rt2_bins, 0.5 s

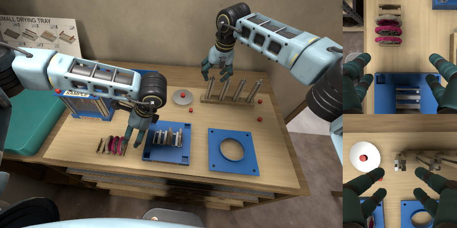R 634 -100 1052, 14 0 -99, 1 -100 0, 43, tips 19 -30 131, 19 30 131, -19 30 131, -19 -30 131. L 382 171 991, -1 39 -92, 100 1 0, 85, tips 19 51 131, 19 -51 131, -19 -51 131, -19 51 131. Base. Head 7 54. Camera 128 9 1464, 58 7 -81, 13 -99 0

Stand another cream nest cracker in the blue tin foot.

0 128 127 128 128 128 128 155 128 128 128 128 128 128 128 128 128 128 128 128 141 69 123 133 130 128 60 128 128 128 128 128 128 128 128 128 128 128 128 128 128 128 128 128
